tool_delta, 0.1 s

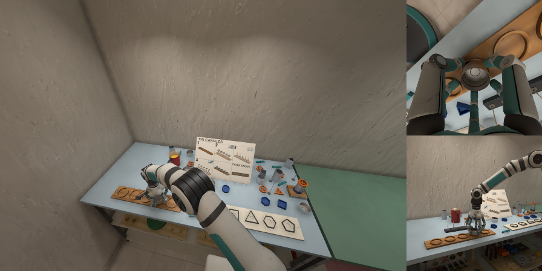R -278 821 456, -1 100 1, 19 -1 98, 68, tips 0 -42 147, 40 -13 146, 25 34 147, -25 34 147, -40 -13 147. Base. Camera 1709, 0 59 81, 100 0 0

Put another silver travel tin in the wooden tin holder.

R500500491500500500505t500496500i503499500m502503500r498503500l496499500 B500500500
